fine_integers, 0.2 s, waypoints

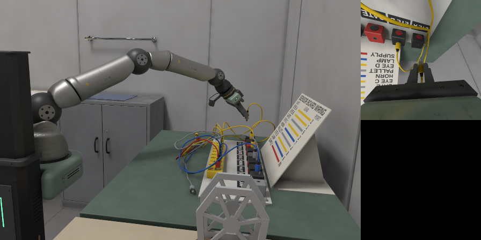R 546 -676 152, 26 -61 -75, 93 37 1, 14. Base. Camera -896 -620 413, 97 16 -21, 17 -98 3
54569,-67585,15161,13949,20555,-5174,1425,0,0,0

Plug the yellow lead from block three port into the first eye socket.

54727,-69252,11769,13965,20292,-5461,24,3,-3,0
